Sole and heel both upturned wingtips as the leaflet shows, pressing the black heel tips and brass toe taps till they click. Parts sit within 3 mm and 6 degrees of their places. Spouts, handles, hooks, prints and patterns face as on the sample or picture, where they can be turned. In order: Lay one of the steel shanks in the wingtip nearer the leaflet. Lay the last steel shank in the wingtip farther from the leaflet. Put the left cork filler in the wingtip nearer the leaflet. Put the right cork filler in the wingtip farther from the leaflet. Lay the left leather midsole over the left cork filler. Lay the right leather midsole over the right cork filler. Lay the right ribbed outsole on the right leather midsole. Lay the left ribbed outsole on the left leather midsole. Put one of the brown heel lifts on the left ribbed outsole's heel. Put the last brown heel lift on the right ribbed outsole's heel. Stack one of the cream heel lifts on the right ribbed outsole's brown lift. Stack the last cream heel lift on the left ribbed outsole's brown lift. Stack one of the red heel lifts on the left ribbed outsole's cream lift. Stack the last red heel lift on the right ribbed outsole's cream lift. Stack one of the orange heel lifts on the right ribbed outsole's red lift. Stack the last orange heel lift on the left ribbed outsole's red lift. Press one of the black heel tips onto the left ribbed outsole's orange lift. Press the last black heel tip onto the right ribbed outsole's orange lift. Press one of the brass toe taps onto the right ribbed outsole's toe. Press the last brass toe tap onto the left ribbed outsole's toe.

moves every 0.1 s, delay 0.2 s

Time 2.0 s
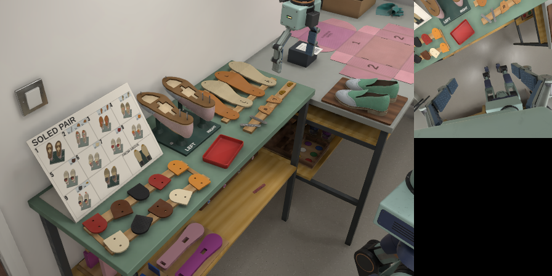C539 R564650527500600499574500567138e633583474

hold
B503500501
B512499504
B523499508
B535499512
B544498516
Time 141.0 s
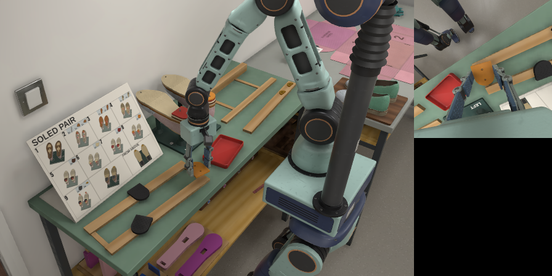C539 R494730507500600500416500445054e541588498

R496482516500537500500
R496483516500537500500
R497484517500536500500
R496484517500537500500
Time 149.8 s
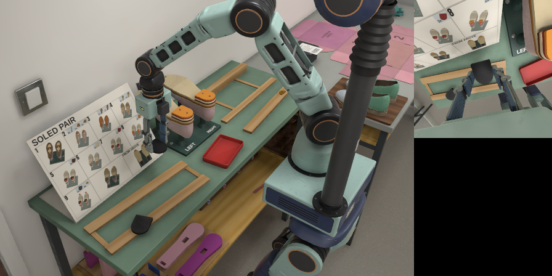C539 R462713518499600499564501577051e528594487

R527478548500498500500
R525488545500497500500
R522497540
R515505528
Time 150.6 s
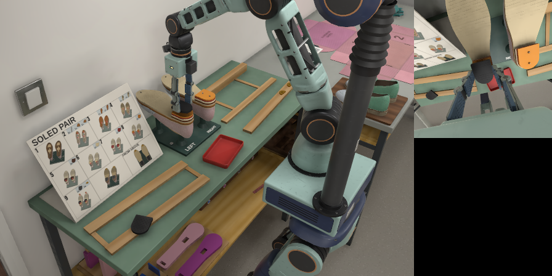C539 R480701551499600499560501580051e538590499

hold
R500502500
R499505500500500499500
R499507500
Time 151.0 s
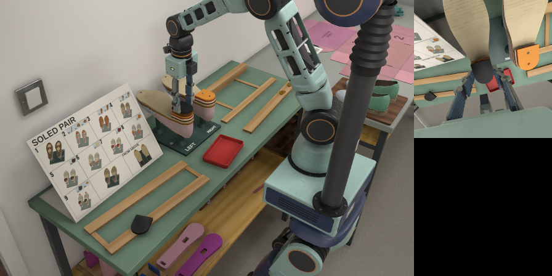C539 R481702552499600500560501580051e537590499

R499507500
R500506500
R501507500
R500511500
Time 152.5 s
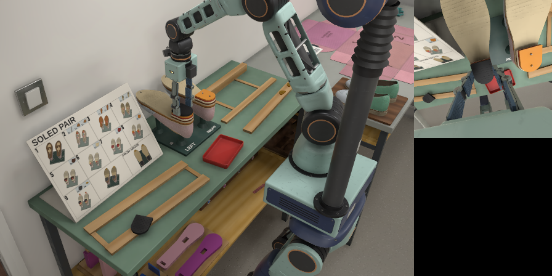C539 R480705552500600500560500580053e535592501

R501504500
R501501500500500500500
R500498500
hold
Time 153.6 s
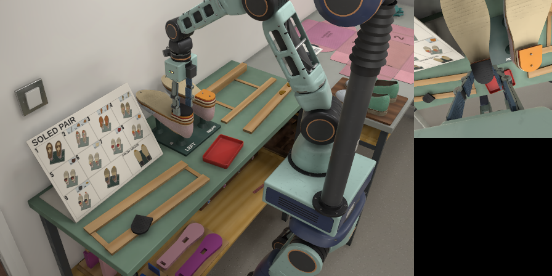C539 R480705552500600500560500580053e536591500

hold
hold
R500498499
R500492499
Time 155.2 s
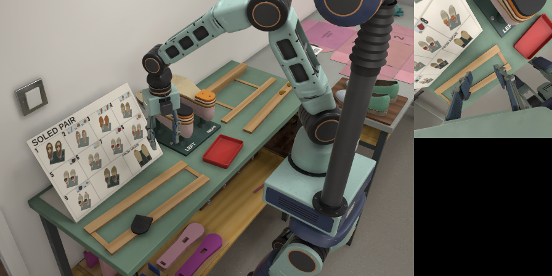C539 R468708510500600501590499544062e536589483

R484523447500524500500e484515469
R483523447500524500500e484517467
R484524447499522501500e486518468
R485525450499519501500
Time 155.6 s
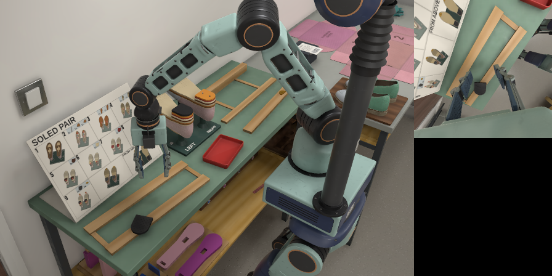C539 R461719486501600501600499509062e528595470

R487526456499515501500
R490528466500509501500
R494525478500504500500
R497518488
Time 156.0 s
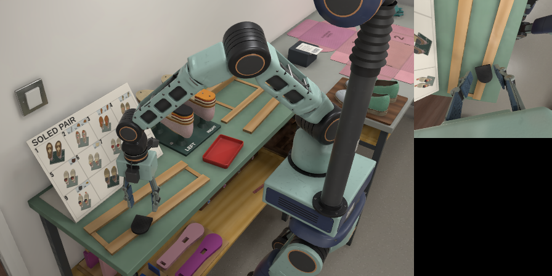C539 R454731462500600501598500478062e522604457

R499512497499500501500
R499505500
hold
hold
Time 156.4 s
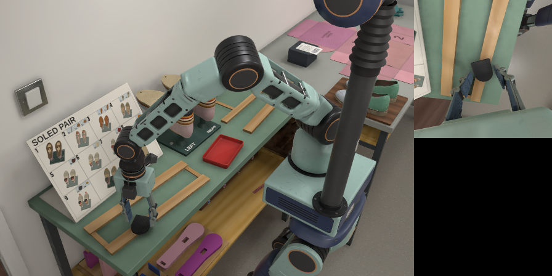C539 R453739458500600501597500476062e518610453

hold
R500503500
R500506500
R500508500
R500507500500500500482
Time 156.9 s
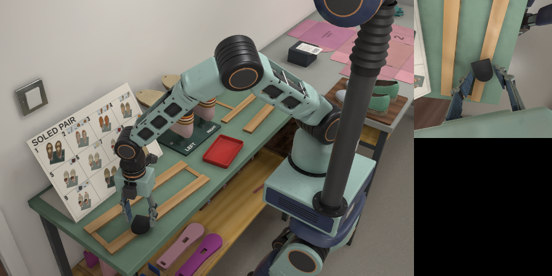C539 R453739458500600500597500476062e517610453

R500504500
hold
hold
hold
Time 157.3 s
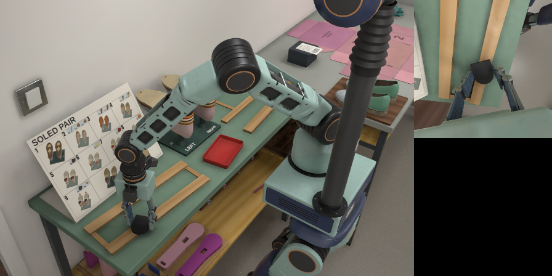C539 R453742458500600500597500476053e516612453

R500496500
R500490501
R502481506500499500490
R505474514
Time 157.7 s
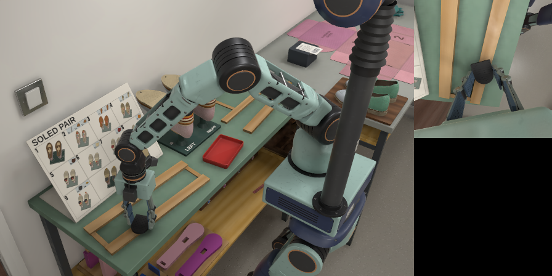C539 R453741458500600500597500476052e516611453

R512472529500497500500
R516472542500493500500
R519472549500489499500
R521472551501485499500
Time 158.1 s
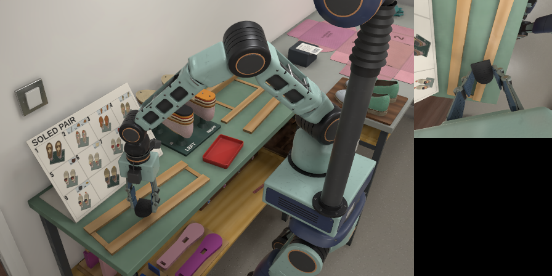C539 R456730467499600500598501480052e522604457

R521472552501482499500
R521472553501481499500
R521472553500481499500
R520473551500482499500
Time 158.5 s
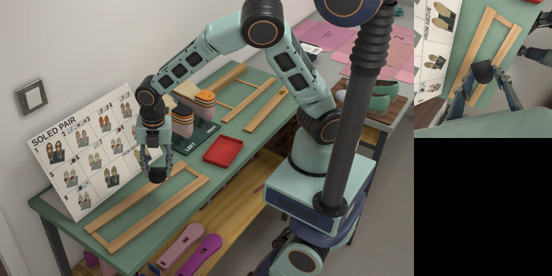C539 R465717490499600500600501504051e531594471

R520474551501482499500
R521476552501481499500
R522479556501481500500
R523484557501481500500
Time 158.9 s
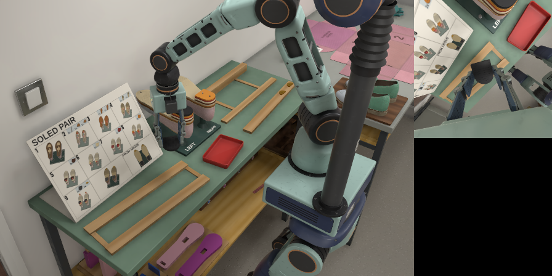C539 R474705512500600500595500532051e540587482

R523490556501481499500
R523495558501481499500
R523498559500481499500e493505518
R522500557500482500500
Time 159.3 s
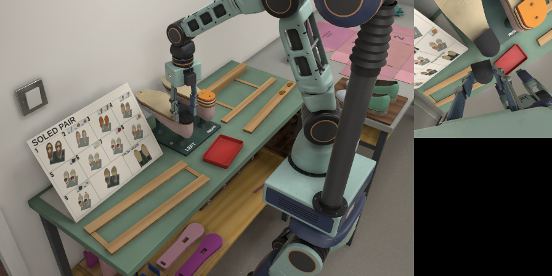C539 R484699538500600500581500558051e545585491

R522501557501485500500
R523501557501488500500
R520503548501492500500
R516505538501495500500
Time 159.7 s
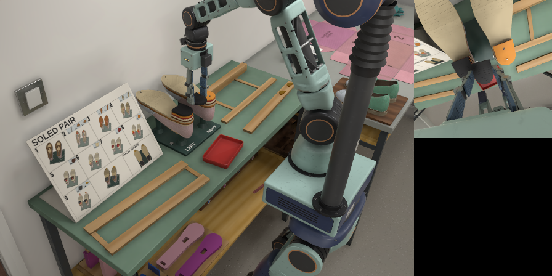C539 R492699560500600499567501575051e542588501

R509506524
R505507513
R502505505
hold
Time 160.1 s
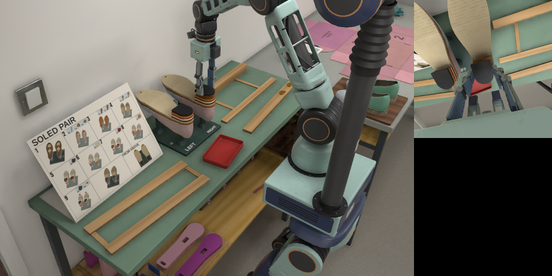C539 R499701578500600499560501580052e540592510

hold
hold
hold
R500502500
R499505499
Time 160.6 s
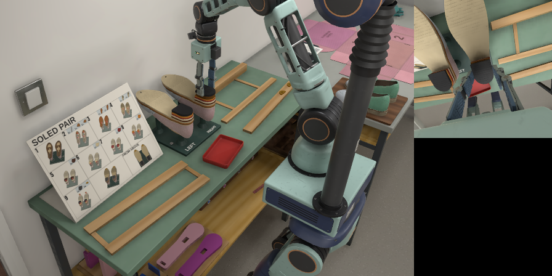C539 R500702578500600500560500580053e539592511

R499507499
R500507500
R500507500
R500507500499500500500
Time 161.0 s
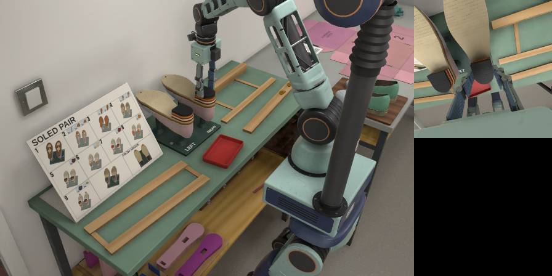C539 R500704578500600500560500580053e538593511

R500511500
R501514500499500499500
R501518500499500498500
R501520499
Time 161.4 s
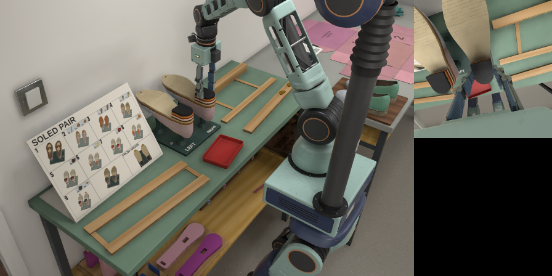C539 R499705578499600499560501580053e538593512

R501519499
hold
hold
hold
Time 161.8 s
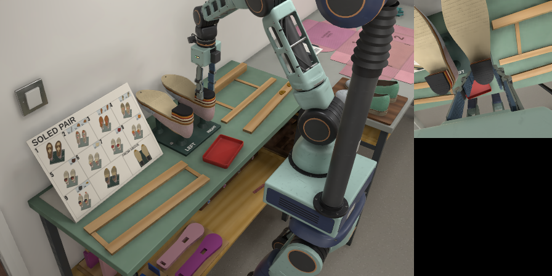C539 R499706578499600500560500580053e537594512

R501513500498500499500
R501508500499500499500
R501503500
R501499500500500500500
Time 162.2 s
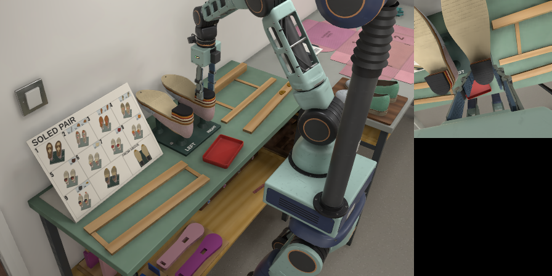C539 R499706578499600500560500580053e537594512

R501498500
hold
hold
R500500500
hold
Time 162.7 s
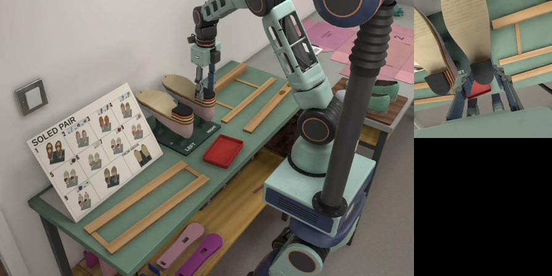C539 R499706578500600500560500580053e538593512

hold
hold
R501500500500500500510
R501500500500500500509
hold
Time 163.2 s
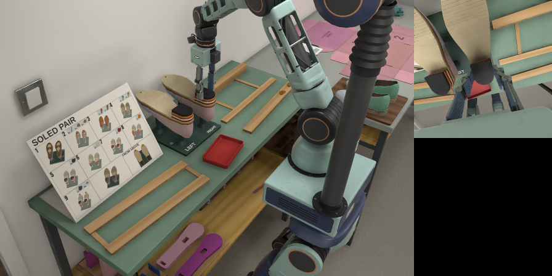C539 R499706578500600500560500580053e538593512

hold
R499498500
R500491500
R505487503500500500478
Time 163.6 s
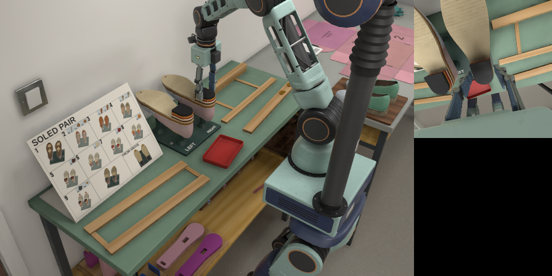C539 R500706578500600500560500580062e538593512

R515488510
R526491519500500501500
R538496527501500502500
R546499532501501502500
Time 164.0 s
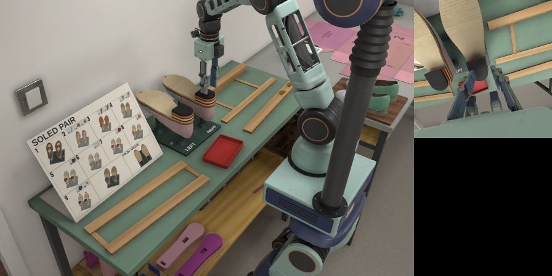C539 R504701581499600500560500580041e540592511

R549500535502501503500
R551503537503501503500
R552507536503502503500
R551512535504502504500
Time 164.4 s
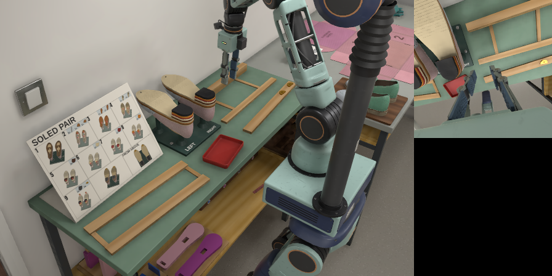C539 R521700594496600502560501580040e547591517

R549518535504501504500
R547523533503501503500e512514529
R545527532503501503500e513517531
R545529532504502503500e517518532
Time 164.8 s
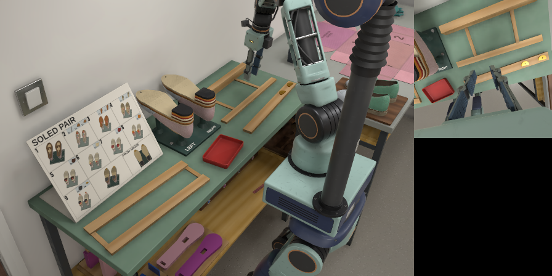C539 R545707611489599507562501578040e554594528

R545529532504502504500e521520532
R545531531504501504500
R544533531504501503500
R538532527503501502500
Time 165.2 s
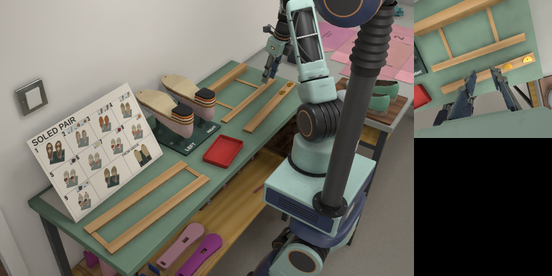C539 R565719625484598511564502577040e561603542

R528531520502501501500
R518527514
R509521507
R502512502
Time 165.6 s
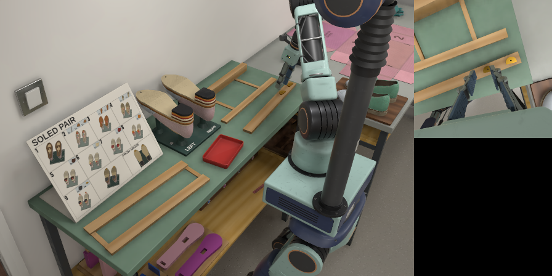C539 R580733636481597514564501576040e572615556

R500505500
hold
hold
hold
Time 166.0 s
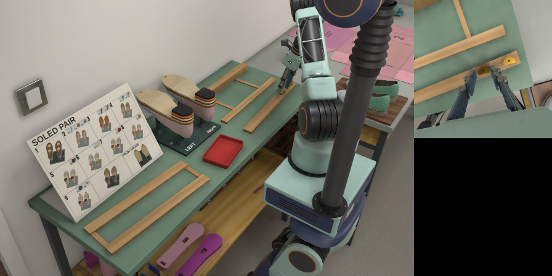C539 R581738637481597515565501576040e574619559

R499501500
R499503501
R499504502
R499505502
R499506500
R500506500
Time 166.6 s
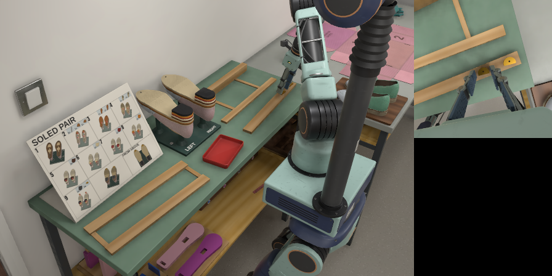C539 R581739638481597515565501576040e574620559

R500505500
R500503500
R500500500
hold
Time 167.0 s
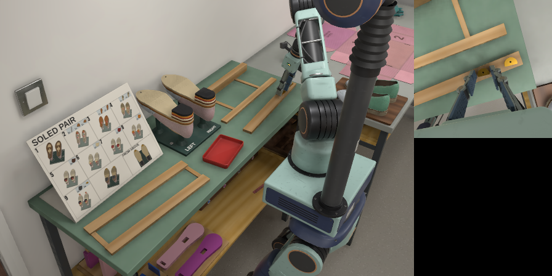C539 R581741638481597515565501576040e574621560

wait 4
R500501500
R500501500500500500487
hold
hold
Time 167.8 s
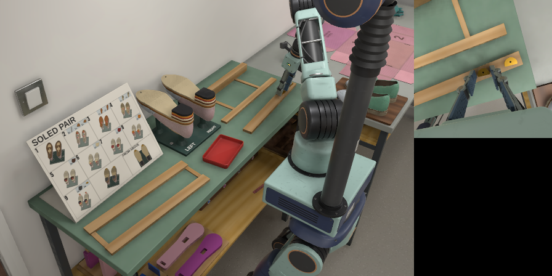C539 R581741638481597515565501576040e574621560

hold
hold
R500502500500500500494
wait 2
R500497500
R499492500
R494483499
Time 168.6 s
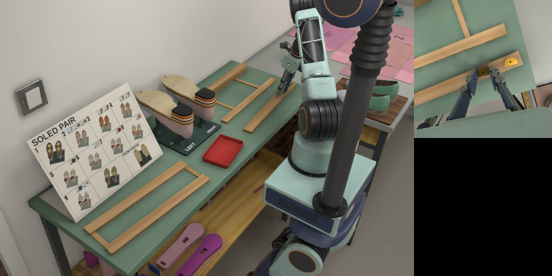C539 R581741638481597515565501576033e574621560

R487477497
R472475493500499500500
R458476490
R449477488
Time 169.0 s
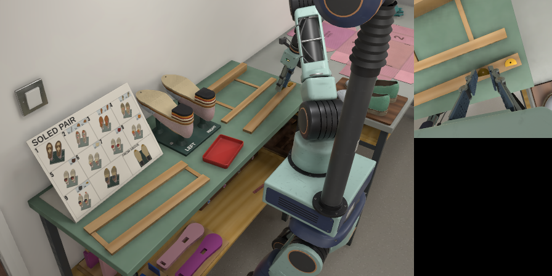C539 R579736637481597515565501576033e572617557

R446478487
R446478487500499500500
R445478487
R445478486499499501500
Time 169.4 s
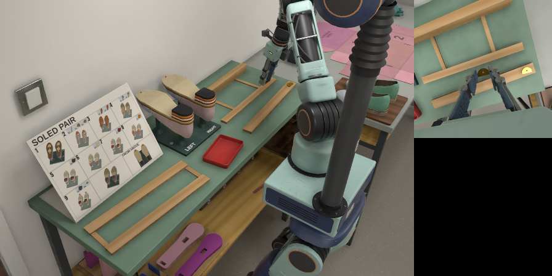C539 R558725632481597515564500577033e562608549

R446479487499499501500
R446478487500498500500
R446478487e477495481
R446478487
